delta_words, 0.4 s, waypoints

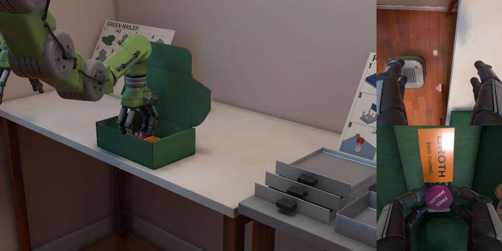R -151 550 1511, 0 100 0, -70 0 -71, 37, tips 19 -27 146, 18 26 146, -18 26 146, -18 -28 146. L -551 471 1682, 2 100 2, 70 -3 71, 126, tips 19 74 147, 18 -73 147, -18 -74 147, -18 74 146. Base. Camera 1373, 0 33 95, 100 1 0

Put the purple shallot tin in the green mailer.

R down 1 tipaway 0 open 8t500497500i500504500m500504500r500496500 L right 0t500500500i500500500m500500500r500500501
